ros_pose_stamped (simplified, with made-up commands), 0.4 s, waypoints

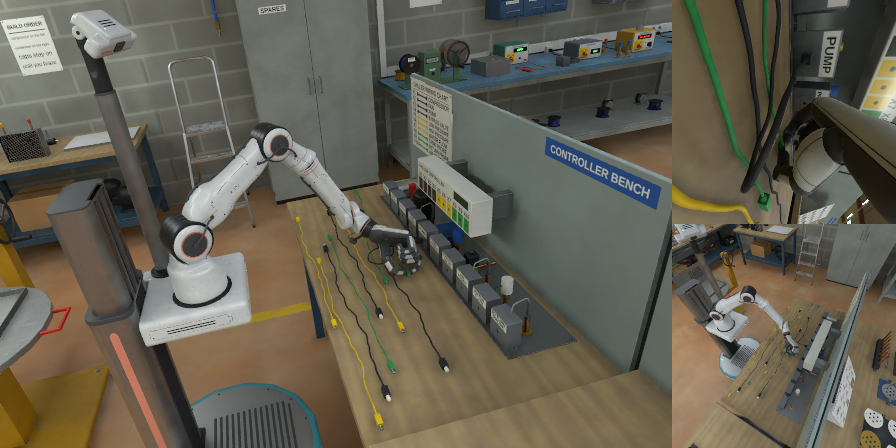R 709 46 8, 6 -78 -62, 100 7 1, 0, tips 25 52 153, 29 81 157, 9 62 97, -14 57 87, -30 57 78. Base. Camera 278 -1170 912, 15 87 -47, 97 -22 -11
pose: {position: {x: 0.7087, y: 0.0458, z: 0.0084}, orientation: {x: 0.613, y: 0.658, z: -0.295, w: 0.324}}
gripper: {position: 0.0000}
thumb: {thumb_x: 0.0246, thumb_y: 0.0525, thumb_z: 0.1533}
index: {index_x: 0.0289, index_y: 0.0815, index_z: 0.1566}
middle: {middle_x: 0.0094, middle_y: 0.0615, middle_z: 0.0965}
ring: {ring_x: -0.0137, ring_y: 0.0568, ring_z: 0.0870}
little: {little_x: -0.0297, little_y: 0.0568, little_z: 0.0778}
base: {forward: 0.0000, left: 0.0000, turn_left: 0.000}

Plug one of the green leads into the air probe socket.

pose: {position: {x: 0.7073, y: 0.0463, z: 0.0033}, orientation: {x: 0.612, y: 0.659, z: -0.297, w: 0.321}}
thumb: {thumb_x: 0.0273, thumb_y: 0.0701, thumb_z: 0.1444}
index: {index_x: 0.0292, index_y: 0.0626, index_z: 0.1461}
middle: {middle_x: 0.0094, middle_y: 0.0626, middle_z: 0.0902}
ring: {ring_x: -0.0146, ring_y: 0.0585, ring_z: 0.0807}
little: {little_x: -0.0302, little_y: 0.0586, little_z: 0.0730}
